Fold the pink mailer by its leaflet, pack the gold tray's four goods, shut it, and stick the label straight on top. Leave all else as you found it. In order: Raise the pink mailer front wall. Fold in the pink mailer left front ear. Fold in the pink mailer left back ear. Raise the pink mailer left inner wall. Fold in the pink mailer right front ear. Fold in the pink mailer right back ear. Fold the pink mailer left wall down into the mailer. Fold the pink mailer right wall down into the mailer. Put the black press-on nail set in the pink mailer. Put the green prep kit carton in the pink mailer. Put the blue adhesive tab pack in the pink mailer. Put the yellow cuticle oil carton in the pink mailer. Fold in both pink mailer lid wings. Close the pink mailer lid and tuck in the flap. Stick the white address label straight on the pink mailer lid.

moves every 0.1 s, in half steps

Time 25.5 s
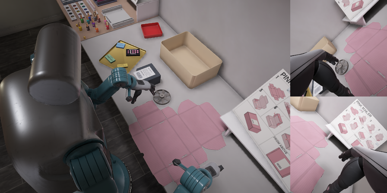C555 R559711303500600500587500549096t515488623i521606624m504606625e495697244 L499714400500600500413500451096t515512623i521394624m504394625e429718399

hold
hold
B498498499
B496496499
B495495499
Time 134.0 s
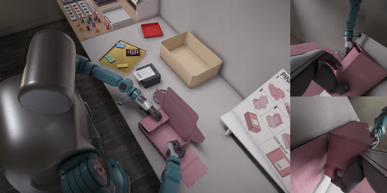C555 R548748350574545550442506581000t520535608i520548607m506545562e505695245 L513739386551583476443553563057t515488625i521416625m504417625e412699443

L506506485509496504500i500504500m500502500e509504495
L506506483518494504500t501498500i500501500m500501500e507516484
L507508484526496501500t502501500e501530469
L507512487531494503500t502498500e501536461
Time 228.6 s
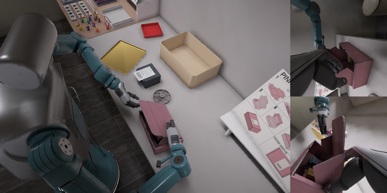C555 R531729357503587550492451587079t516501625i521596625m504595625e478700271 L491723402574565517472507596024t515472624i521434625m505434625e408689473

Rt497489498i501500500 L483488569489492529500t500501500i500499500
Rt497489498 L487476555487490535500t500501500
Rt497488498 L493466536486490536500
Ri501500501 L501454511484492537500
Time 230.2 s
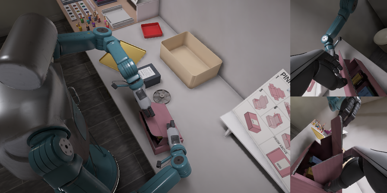C555 R531730356503587549492451587074t517504626i521593626m504593625e478701271 L504704370524597506454506588025t515473624i521433625m505433625e448667455

Rt498496499m500501500 L488552424
Rt499501500i500497500m500499500 L472568433
Rt499494498i500502499m500502500 L468578442
Rt499493498 L468582456
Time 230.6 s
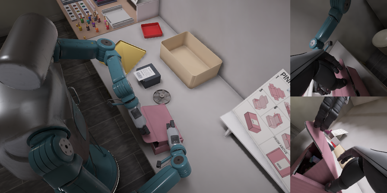C555 R531730356503587549492451587073t516504626i521592626m504594625e478701271 L498716358524597506454506588026t514474624i521433625m505433625e451676444

Rt499491498 L472586470
Rt499490499 L476582481
Rt499490499 L481574490t502500500e479538491
Rt499489499 L489564497e483528494
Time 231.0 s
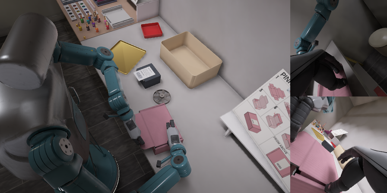C555 R531730357503587549492451587078t516502624i521595625m504596625e478701271 L492734352525597505454507588026t515474624i521433625m505433625e447687440

L496558500t502500500e484524495
Rt498488498 L497554499
Rt498488498 L495554498
Rt498487498 L496554500
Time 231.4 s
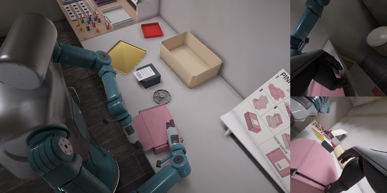C555 R531730357503587550492451587079t515501625i521595625m504596625e478701271 L490745352525597505454507588025t516473624i521433625m505434624e444692439

L502548503t499500500m499498502
Rt499486498 L516516507m499497502
Rt499486497 L524484510
Rt499485497 L532464512
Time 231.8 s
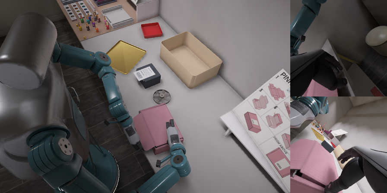C555 R531729357503587550492451587080t515500625i521595625m504596625e478701271 L491746352524597505455507589025t515473624i521433625m505433625e443693438

Rt499485496 L535460513
Rt499485496 L538460515
Rt503484496 L540460514
Rt505484496 L543466515m498496501
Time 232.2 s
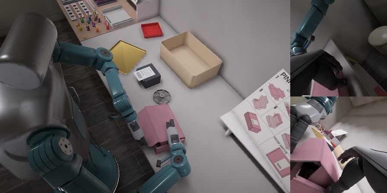C555 R531729357504587550492451586080t511500624i521595625m504596625e478701271 L497738354525597505454507589025t515473624i521433625m505434625e446688440

L543474515
Rt506483496 L545482516
Rt507483496 L543490515
Rt508483497 L531494510m499497500
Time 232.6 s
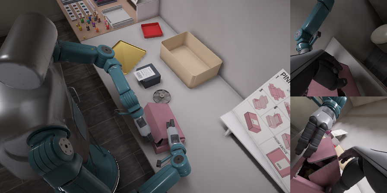C555 R531730357504586550491450586081t511499624i521595625m504596625e478701271 L504735357524597505454507589026t515473624i521433625m503432626e449683440

Rt509484497 L516498505500498500500
Rt509485497
Rt510486496
L508498502m500498501
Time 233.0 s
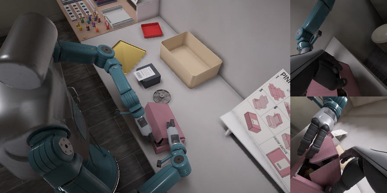C555 R532730357504586550491450586081t512500624i521595625m504596625e478701271 L505735358525597505454507588026t515473624i521433625m503432625e449683440

Rt511486496 L513498507500502500500
R492530502503498505500 L518498511500504500500
R491530505493492504500t511485497 L514500508m500498500
R490532510483484503500t511485497
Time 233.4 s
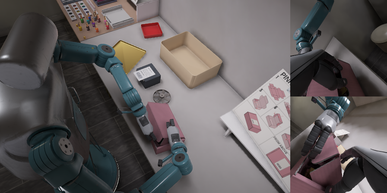C555 R532730358503589546487455588081t514499623i521596625m504596625e480700272 L507735359525597505456507589026t515473624i521433625m504431626e450682441

R490532510478480501500t508486497
R486534508475480500500t507487497 Lm500500501
R486532508476482498500t500491497 Lm500501500
R484530509471482493500t498504502i503493502 L504492503e505490504
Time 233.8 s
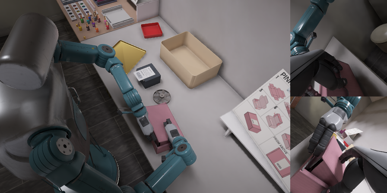C555 R530734359500595530474471592096t520486620i519599624m504596625e485697277 L506736359524597505456507589026t515473624i521433625m505432626e450682440

R491520508468486493500t497510504i503494502 L488486507
R490520506467488491500t497511504i503494502 L474480510m499500500
R490518506466490489500t499507502i503494501 L468478520499492498500
R492516507469492490500t498506501i502496501 L468478534496484497500m500501500
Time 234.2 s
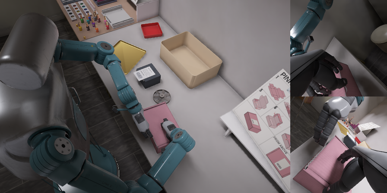C555 R529737360504599511467491594087t517493624i521595626m504596625e490694281 L502733361525597505454507588026t515473624i521433625m504432626e448682445

R495516503478494494500t500506501 L476480555494476497500
Rt498507501 L482482570494468497500
R495524498 L484480573493464495500
Rt498505501i501499500m501500500 L484478573491464496500
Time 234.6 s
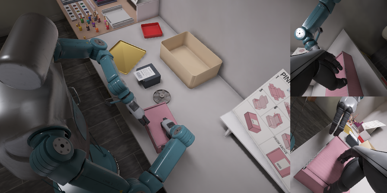C555 R529736360507600505465498594083t516497624i521594626m504596625e492692283 L497728374527596506436513575026t515473624i521433625m504433625e438685456

L485480575491464496500
Rt499505501 L486482574493464495500t500503500i500497500m500497500
Rt499506501 L486484574493464495500t500505500i500495500m500495500e450502537
Ri502500500 L487486576493464495500
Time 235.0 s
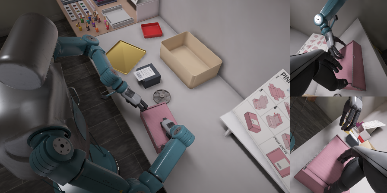C555 R529736360507600505465498594083t515497624i521595626m504596625e492692283 L493723390529596507419520554030t515476624i521430625m504430625e426687465

Rm501500501 L489492575493464495500
L490498577494464497500
Rt499506501 L491500578494464497500
Rm501500501 L491502578493466495500
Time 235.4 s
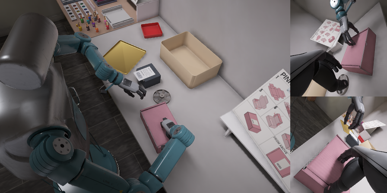C555 R529736360507600505465498594083t515497624i521595625m504596625e492692283 L490722409530595510407527526035t515478624i521428625m504428625e414688471

Ri502500500 L493506577493464495500
L493506577493464495500e453492519
Ri502501500 L493504577493464495500
Rt499507501i501501501 L493504577493464495500
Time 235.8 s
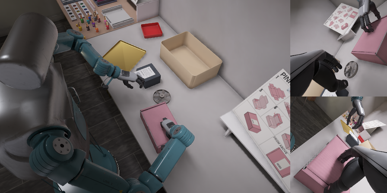C555 R529736360507600504465498594083t515497624i522595625m504596625e492692283 L488723426531594512405531499035t515478624i521428625m504428625e403687476

L493504577493464495500
L493504577493464495500
Ri501501500m501500501 L493506577493464495500
L493508577493464495500e474486510
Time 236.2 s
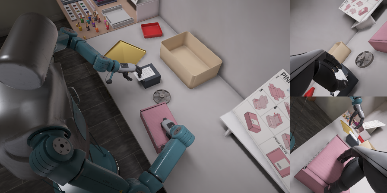C555 R529736360507600505465498594082t515498625i521595626m504596625e492692283 L487723441531594514409534475035t515478624i521428625m504428625e395685478

L496518571494468494500
Rt500506500i501501499 L502530561495472491500
Rm501499501 L507542542500484488500
L510544522505494488500
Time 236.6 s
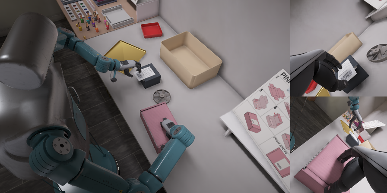C555 R529736360507600505465498594082t515498624i522595625m504596625e492692283 L486729454534592518418538457035t515478624i521428625m504428625e391685478

Ri500502500 L507530508505500493500
hold
hold
hold
L503502501
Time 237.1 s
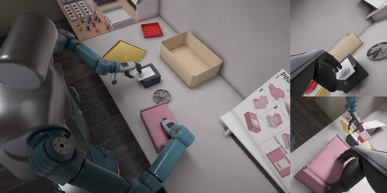C555 R529736360507600505465498594083t515498624i522596626m504596625e492692283 L487732455537591520420542458035t515478624i521428625m504428625e390687477

L503504501
L505520504500498500500
L508534507
Rm501499502 L515528510
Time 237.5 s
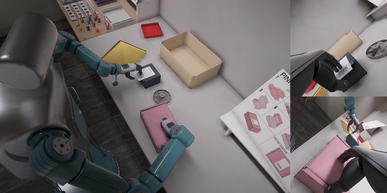C555 R529736360507600505465498594083t515498624i522596626m504596625e492692283 L488737455537591520420542457035t515478624i521428625m504428625e390689476

L521510513
Rt500506502 L520492512
Ri499500500 L511484508t500499500i500501500m500501500
L504484503t500495499i500503499m500502499
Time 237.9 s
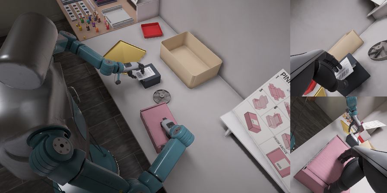C555 R529736360507600505465498594084t515497625i521597625m504595625e492692283 L491735457537591520420542457035t515478624i521428625m504428625e392689475

Ri500499500 L500490500501500497500t500498500i500502500m500503500
L500496500m500501500
L500500500t500496500i500503500m500501500
Rm501500502 L499500498502500499500t500497500i500504500m500504500
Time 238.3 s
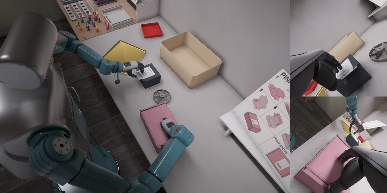C555 R529736360508600504465499594083t515497625i521596625m504595625e492692283 L491734457538590521421544457029t515474624i521431625m504430625e392689476

Rt500507500 Lt500496500i500505500m500505500
L499500498501500497500t500497500i500504500m500505500
L499500498t500497500i500505500m500505500
Rt500507500m501501501 Lt500497500i500505500m500505500e500496504
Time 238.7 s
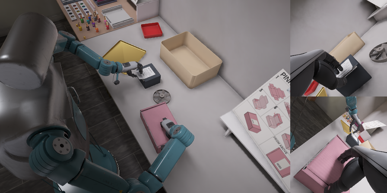C555 R529736360508600505465498594083t515498624i521596625m504595625e492692283 L490733457540589521421545458020t515471624i521436625m504436625e391689476

L500500500502500499500t500497500i500505500m500505500
L497500499t500497500i500505500m500505500
Rm502501502 L497502499501500497500t500497500i500505500m500505500
Rt500507501 L498502501t500497500i500505500m500505500
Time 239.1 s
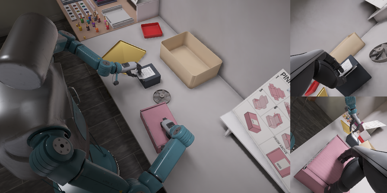C555 R529736360507600505465498594083t515498624i521596625m504596625e492692283 L490733456541588522422547458010t515467624i521443625m504443625e390689476

L500500500t500496500i500505500m500505500
L500500500t500496500i500505500m500505500
Lt500496500i500505500m500505500
Lt500496500
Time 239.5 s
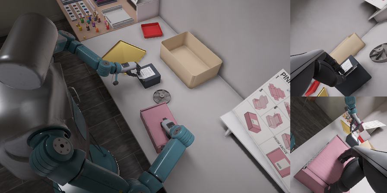C555 R529736360507600505465498594083t515498624i521596625m504596625e492692283 L489733456541588522422547458002t516464624i521447626m504447626e390689476

Rt500507502 Lt500499500i500502499m500501499
Lt500494498i500504498m500502498
Lt501489496i499507497m500504498
Rt501507501 Lt501486495i499508497m500504498
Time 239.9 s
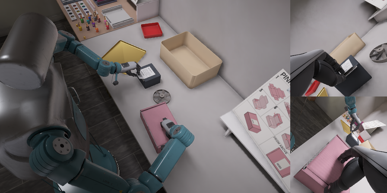C555 R529736360508600505465498594083t515498625i521596625m504596625e492692283 L489733456542588522422547458000t516463624i521449625m504448625e390689476

Lt501488496
R495510498t501504501i500502500m501504501 L504494503503500496500m501505498
R495486498t500503501 L507474505506500490500
R500462488497504502500t500499500i500494500m500494500 L513454507507500484500i499508497
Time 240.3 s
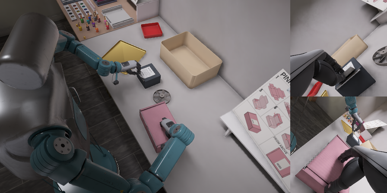C555 R528734360507600503465500594082t515501626i522598625m505599626e492692283 L491729457546585525425552460000t516461623i521449625m505449625e390689476

R512444473504514503500t500496499i500488500m499491499e507474467 L514444508509500483500i499509497m500504498
R520450459507524505500t500495499i500488500m499491499 L517440509509500483500
R526466449511530508500i500489500m500490499 L518438508510500481500
R526476444514534508500i500488500m500488500 L516434507508500482500e507488508
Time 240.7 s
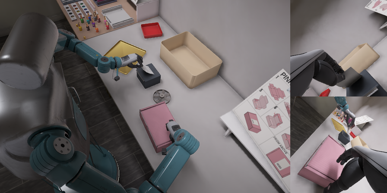C555 R533724351504600508483493598073t515496625i521583626m504586625e491688274 L495716459557577530432564464000t516461623i521450625m504449625e390687477

R527480441514534508500i500488500m500488500 L512424505507500484500e509480511
R527480441513532507500i500488500m500488500 L512428484508500489500e520492503
R525482447510530506500i500495500m500488500 L517444449505500493500e541516486
R518488462507522505500i500495500m500495500 L526466419503502496500
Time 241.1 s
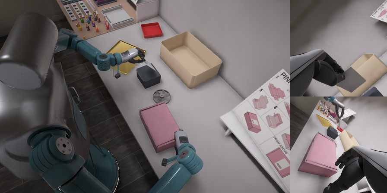C555 R537720340502599516505484599061t515496625i521571626m504573625e486686262 L497702455562571533437570466000t516461623i521450625m504449625e395686477

R509496483504510503500m500495500 L533488404501504497500
R503500496t500516502i499489498m500497499 L535502398500504500500
Rt500502500i500499500m500498500 L534506396500504500500e577544436
Rt500505499 L533504395500504500500e575536433
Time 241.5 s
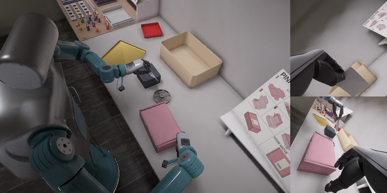C555 R539719338501599517509483598049t515503626i521565625m504568625e485685261 L506701430564570532437571469000t516461623i521450625m504449625e411697465

Rt500504499 L534504396500504500500e571532426
Rt500508499 L534504396500504500500e566526422
Rt500511500 L534504396500504500500e561520420
Rt500512500 L532504397500504500500e557514418
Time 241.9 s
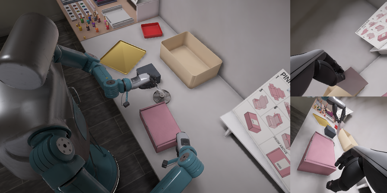C555 R539719338501599517509483598044t515509625i521568626m504569625e485685261 L512702411564570530436571470000t516461623i521450625m504449625e426703448

Rt500514500 L532504397500504500500e552508416
Ri500499500m500499500 L534504396500504500500e548502414
Rt501517497i499489497m500494498 L534504396498504501500e543496412
Rt500502500i499500500m500499500 L533510399498504501500e538490417
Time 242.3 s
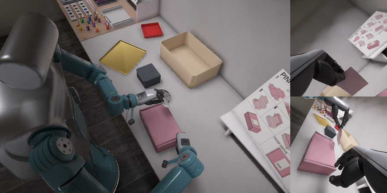C555 R539719338501599517509483598022t516527624i521563624m504566624e485685261 L521703385565571529435571472000t516461623i521450625m504449625e436703429

Rt500504500i500499500m500499500 L530518403500504500500e545474429
Rt499497501i501506501m500503501 L523530423500504500500e540470452
L513544458e520484478
Ri500503500 L504540486e502498492
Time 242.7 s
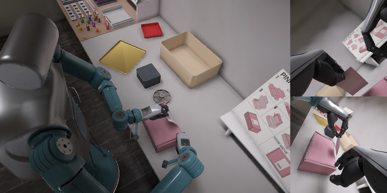C555 R539720338501599517509483598026t515526624i521567625m504567625e485685261 L525709372565570528435571473000t516461623i521450625m504449625e444699418

L501522497
hold
hold
hold
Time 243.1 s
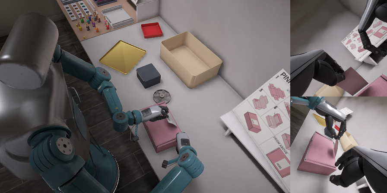C555 R539720338501599517509483598028t515525624i521568625m504568625e485685261 L525711372565571527435571473000t516461623i521450625m504449625e443699417

hold
L492516498499502498500
R500502504 L482530492
R496504530497496499500 L474536490
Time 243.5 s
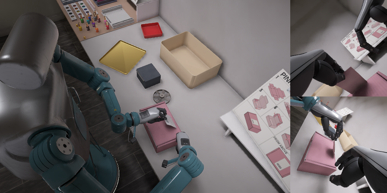C555 R539720339501599517509483598028t515525624i521568625m504568625e485685261 L522715370566570526435571473000t516461623i521450625m504449625e442701418

R493508557493490499500 L471534489
R490510584488484500500 L472536491
R488512601486482499500 L474540490498500501500
R484514607486482499500 L477542492
